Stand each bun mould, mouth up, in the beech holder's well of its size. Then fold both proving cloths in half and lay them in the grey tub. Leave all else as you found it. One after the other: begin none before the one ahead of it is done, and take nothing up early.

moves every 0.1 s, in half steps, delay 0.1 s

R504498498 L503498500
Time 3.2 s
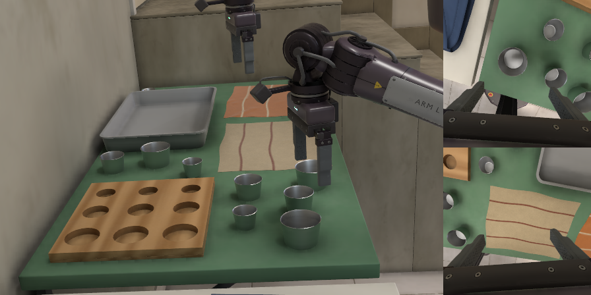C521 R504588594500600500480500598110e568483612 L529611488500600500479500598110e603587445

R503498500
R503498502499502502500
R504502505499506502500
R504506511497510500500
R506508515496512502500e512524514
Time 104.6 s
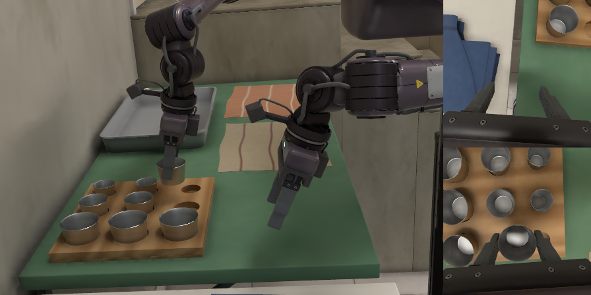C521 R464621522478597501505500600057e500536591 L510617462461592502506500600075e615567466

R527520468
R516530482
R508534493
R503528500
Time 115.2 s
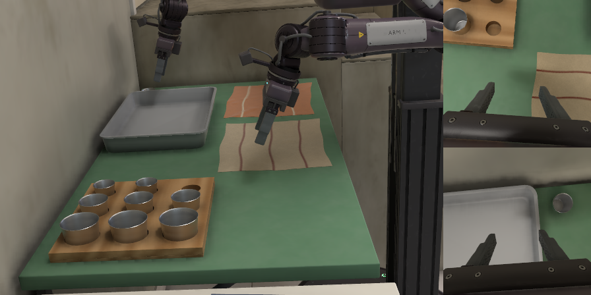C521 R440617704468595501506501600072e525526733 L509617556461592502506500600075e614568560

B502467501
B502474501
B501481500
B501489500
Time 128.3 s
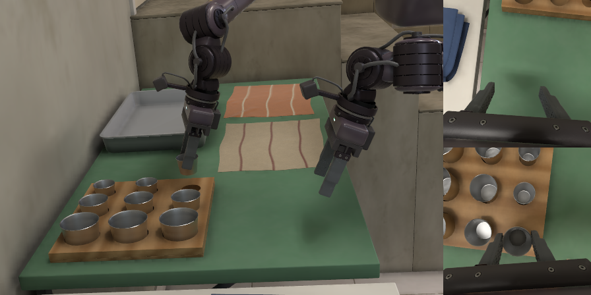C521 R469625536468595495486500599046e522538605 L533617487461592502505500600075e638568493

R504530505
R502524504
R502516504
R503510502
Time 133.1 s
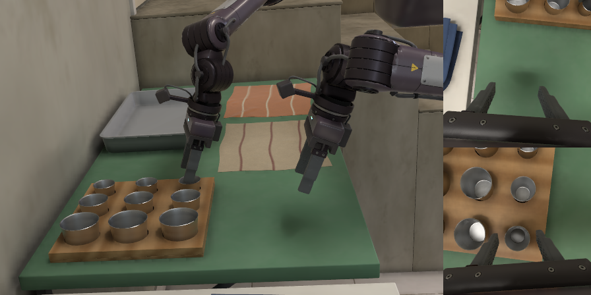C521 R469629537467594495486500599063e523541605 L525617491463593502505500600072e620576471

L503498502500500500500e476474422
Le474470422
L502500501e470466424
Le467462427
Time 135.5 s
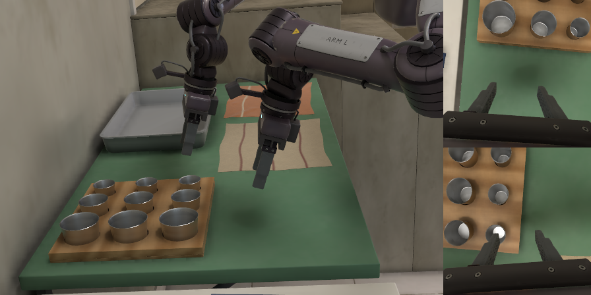C521 R469619552471596497491501600060e522537617 L503618502469595501505500600067e565556437

R502496587500510493500 L420496539499500494497e405482546
R501496581501508496500 L423496539499500494497e412476549
R501498578501508496496 L426498542500500493497e418468548
R501498571499508494500 L431498538501502496497e428464546
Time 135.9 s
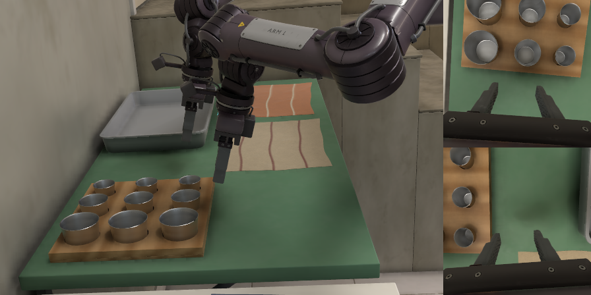C521 R468619573476597499499501600052e526535633 L484619512475597501505500600061e539551449

R500498563499506494500 L437496533500502497497e439464544
R500496556501506496500 L448496528500500497497e450468542
R501496548502506497500 L455498526501500496497e457472540
R503498540501504498500 L463500519500500497497e465476536
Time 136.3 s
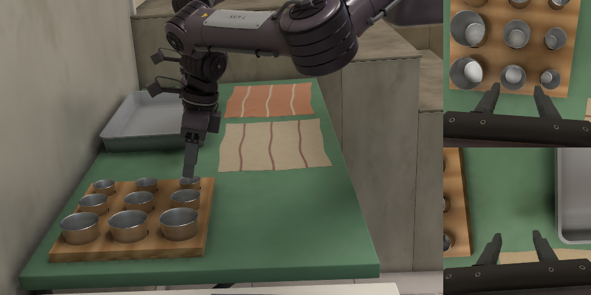C521 R468619586479598500504500600052e529534641 L471619519479598501506500600055e528544458

R501498531500502497500 L468498516501500498497e471476531
R502498524500502497500 L476496512501500498496e478482526
R501498518 L483498509
R503498510500502500500 L491498506
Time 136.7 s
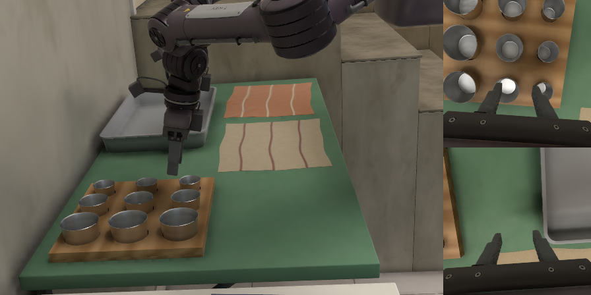C521 R468619592481598501505500600052e531534644 L464619522480598501506500600050e523540463

R503498502
L503498500
hold
hold
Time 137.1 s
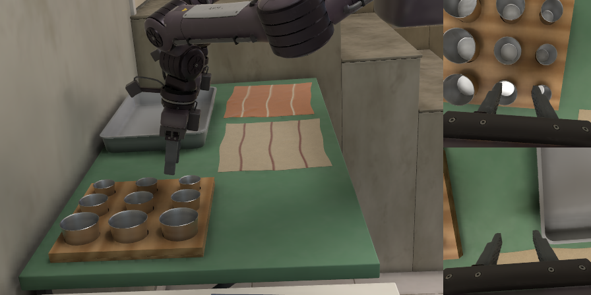C521 R468619592481598501506500600052e531534644 L464619522480598501506500600050e523540464

hold
hold
R502498497
hold
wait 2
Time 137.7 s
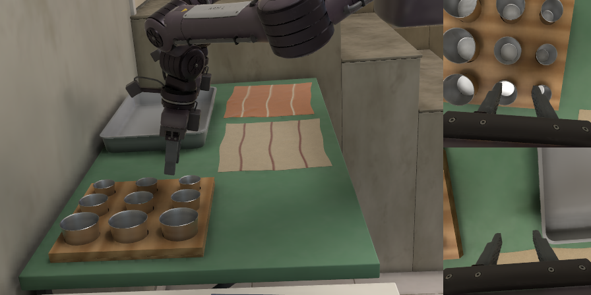C521 R468619592481598501506500600052e531534644 L464619522480598501506500600050e523540464

B499498500
B496491500
B490480500
B484469500
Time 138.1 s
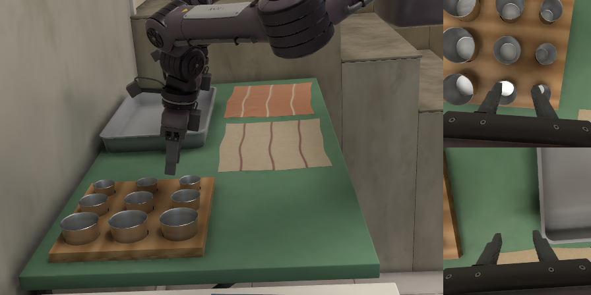C521 R469619593481598501506500600052e533534648 L465619524480598502506499600050e525540468

R509498512 B479459500
B475452501
B473447501
B472445500
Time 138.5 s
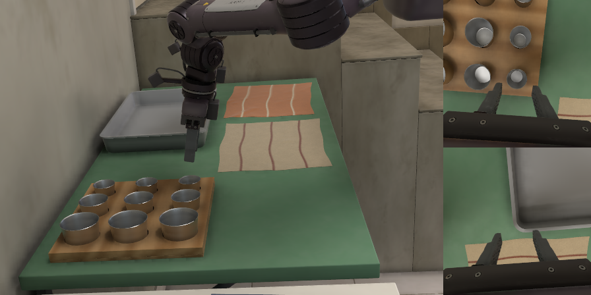C521 R480619613480598501506500600052e545534668 L477618543480598501506500600050e537540488

B473447500
B474450501
B477456501
B481464500
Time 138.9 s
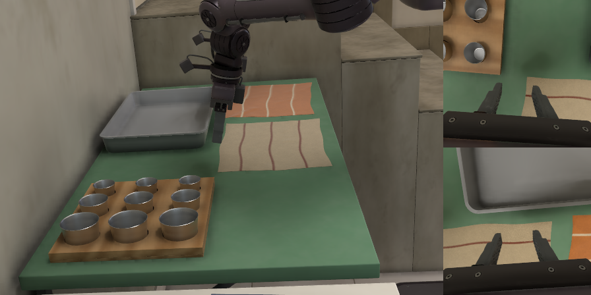C521 R492619633481598500505501600052e555534685 L488619563480598501505500600050e547540505

B486473500
B492484500
hold
hold
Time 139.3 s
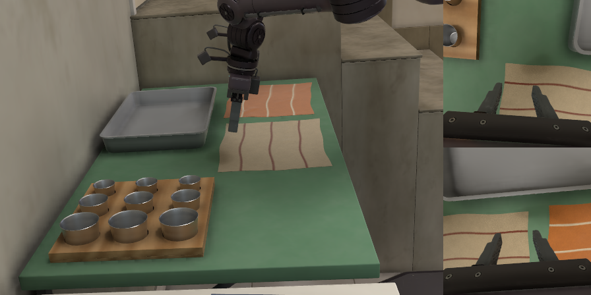C521 R500619646480598500505501600052e562534697 L496618576480598501505500600050e555540517

hold
hold
hold
hold
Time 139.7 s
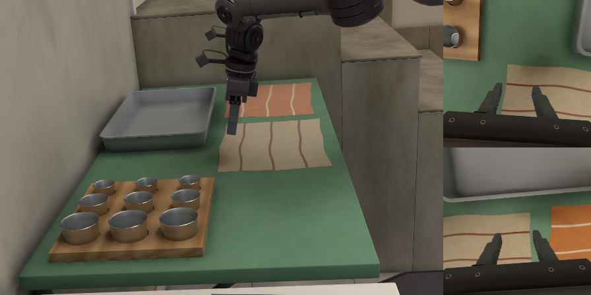C521 R498619644481598501505500600052e562534697 L495619574480598501505500600050e555540517

hold
hold
hold
hold
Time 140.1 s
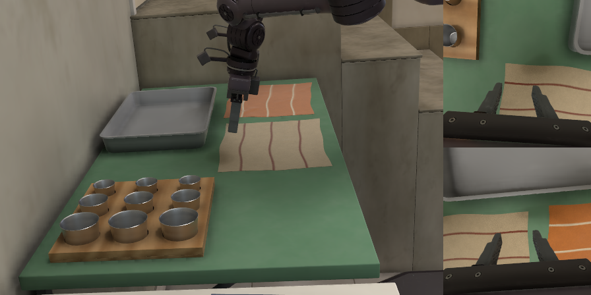C521 R499619645481598501505500600052e562534697 L495619575480598501505500600050e555540517

R503498500500496500497 L503500500500504500500
R502500501500492500497 L503500500498508499500
R502502501501488498500 L501502498498512499500
R502504501501484498500 L500504500498516499500
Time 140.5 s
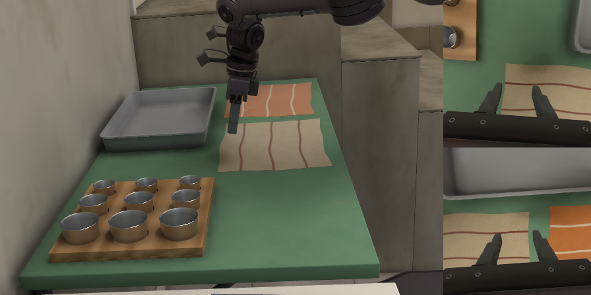C521 R499619645481598500502500600052e562534697 L495619575481598501508500600050e555540517

R500506500503478500500 L500506497498522499500
R500506503504476498500 L500504497498526499497
R502506501502472497500 L500506497497528498500
R502506501502470497500 L501508498497528498500
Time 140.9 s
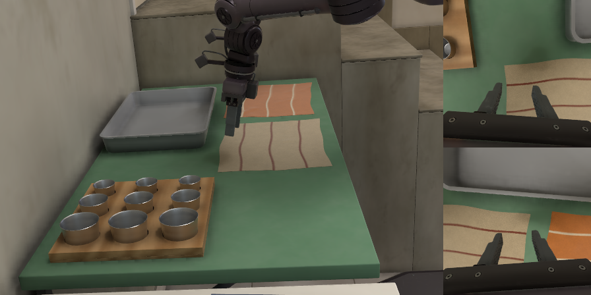C521 R498621645483598499484498599049e561533697 L494621575482598503527502596050e554539517

R499508502502470497500 L500508500497530498500
R499508502502470497497 L500508497497530498500
R500508503504470498500 L500506497497530498500
R500506503504470498500 L500508497497530498500
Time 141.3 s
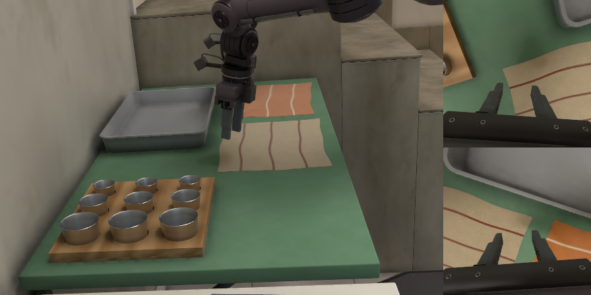C521 R498623645486599497464498593049e561533695 L494623575485599505546503589047e554539518

R502506501502470497500 L500508497497530498500
R502508501502470497496 L500506497497530498497
R502508501502470497500 L500506497497530498500
R499508502502470497500 L500508497497530498500
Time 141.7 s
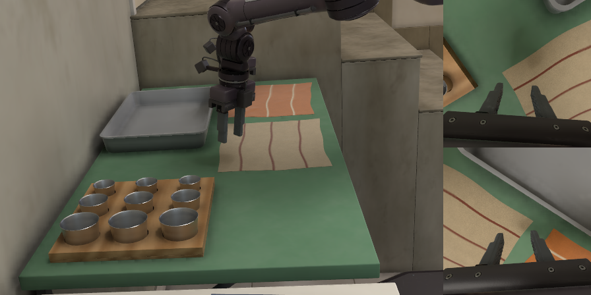C521 R498625646489599496440496580045e559532693 L493625574489599505568504573047e552538520

R499508502504470498500e491490483 L501508498497530498500
R502506501504472498500 L500508497497528498500
R502506501502472497500 L500508497497528498500
R502508504502470497497 L500506497497530498500
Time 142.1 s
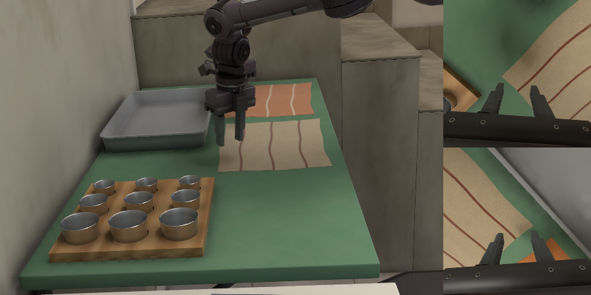C521 R497627646492600497424496565045e557531690 L493627573492600505583504556044e551537523

R500506503502470497500 L500506497495530496500
R500506503502470497500 L501506498495530496497
R502506501504470498500 L502506497497530498500
R502506501504470498500 L501506496497530498500
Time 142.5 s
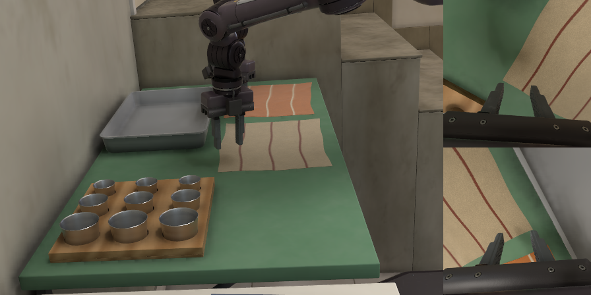C521 R497629647495600497412497547045e556530688 L492629573495600504593503538044e550536526

R502506501502470497500 L501506498497530498500e491490526
R502506501502470497500 L501506498497530498500
R503506502501474498500 L501506498497528498500
R503506502501476498500 L502504497497526498500
